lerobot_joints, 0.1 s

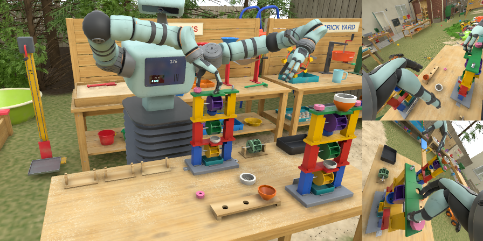R joints 122 44 -81 119 101 -69 81, 392 75 330, -1 -1 -100, 66 75 -1, 52, tips 16 2 104, 18 66 106, 3 67 105. L joints 68 98 -42 92 163 -85 16, 475 334 381, -27 -42 -87, -84 54 0, 81, tips 13 10 103, 18 -89 104, 3 -90 105. Torso joints 199. Base. Camera 1275 -373 594, -87 34 -37, 36 93 1
{"right_j1.pos": 121.9, "right_j2.pos": 43.8, "right_j3.pos": -81.0, "right_j4.pos": 118.6, "right_j5.pos": 100.7, "right_j6.pos": -68.9, "right_j7.pos": 80.8, "right_grip.pos": 65, "right_thumb_x.pos": 15.5, "right_thumb_y.pos": 1.6, "right_thumb_z.pos": 104.1, "right_index_x.pos": 17.7, "right_index_y.pos": 66.5, "right_index_z.pos": 105.6, "right_middle_x.pos": 3.2, "right_middle_y.pos": 66.5, "right_middle_z.pos": 105.3, "left_j1.pos": 67.8, "left_j2.pos": 97.5, "left_j3.pos": -42.3, "left_j4.pos": 92.4, "left_j5.pos": 162.5, "left_j6.pos": -85.2, "left_j7.pos": 16.4, "left_grip.pos": 100, "left_thumb_x.pos": 12.8, "left_thumb_y.pos": 10.3, "left_thumb_z.pos": 103.3, "left_index_x.pos": 17.8, "left_index_y.pos": -89.0, "left_index_z.pos": 104.3, "left_middle_x.pos": 3.4, "left_middle_y.pos": -89.5, "left_middle_z.pos": 105.2, "t1.pos": 199.2, "forward.pos": 0.0, "left.pos": 0.0, "turn_left.pos": 0.0}

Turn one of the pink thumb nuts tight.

{"right_j1.pos": 118.1, "right_j2.pos": 45.5, "right_j3.pos": -79.3, "right_j4.pos": 116.3, "right_j5.pos": 101.9, "right_j6.pos": -66.7, "right_j7.pos": 69.9, "right_grip.pos": 53, "right_thumb_x.pos": 14.1, "right_thumb_y.pos": 12.3, "right_thumb_z.pos": 104.1, "right_index_x.pos": 18.2, "right_index_y.pos": 67.4, "right_index_z.pos": 105.6, "right_middle_x.pos": 3.3, "right_middle_y.pos": 67.0, "right_middle_z.pos": 105.2, "left_j1.pos": 68.1, "left_j2.pos": 97.1, "left_j3.pos": -42.3, "left_j4.pos": 92.3, "left_j5.pos": 162.1, "left_j6.pos": -85.3, "left_j7.pos": 16.8, "left_grip.pos": 100, "left_thumb_x.pos": 12.8, "left_thumb_y.pos": 10.3, "left_thumb_z.pos": 103.3, "left_index_x.pos": 17.8, "left_index_y.pos": -89.0, "left_index_z.pos": 104.3, "left_middle_x.pos": 3.4, "left_middle_y.pos": -89.5, "left_middle_z.pos": 105.2, "t1.pos": 199.1, "forward.pos": 0.3, "left.pos": -0.2, "turn_left.pos": 0.0}
